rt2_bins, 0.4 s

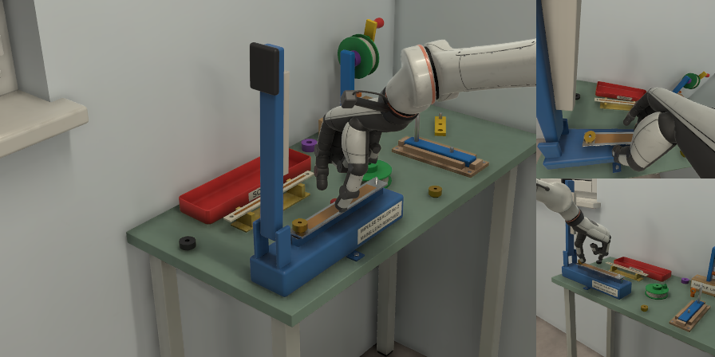R 510 -198 121, 20 17 -97, 74 -68 3, 31, tips 21 30 176, 22 104 178, 9 62 105, -14 57 94, -30 55 85. Camera 23 1018 831, 40 -79 -46, -90 -43 -4

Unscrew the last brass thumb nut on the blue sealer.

0 142 162 128 140 122 98 197 128 128 128 128 128 128 128 128 128 128 128 128 128 128 128
